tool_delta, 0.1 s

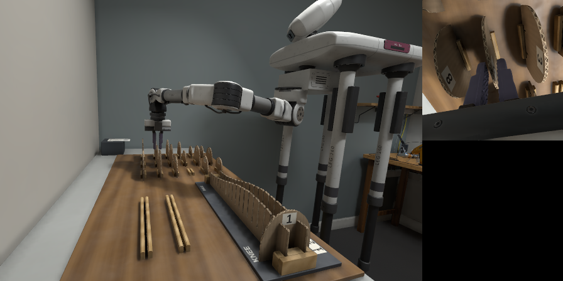R -233 188 946, 0 100 0, 95 0 30, 14. Base. Camera 286, 1 16 99, 100 -5 0

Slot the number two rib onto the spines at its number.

R500499501500500500486 B500500500
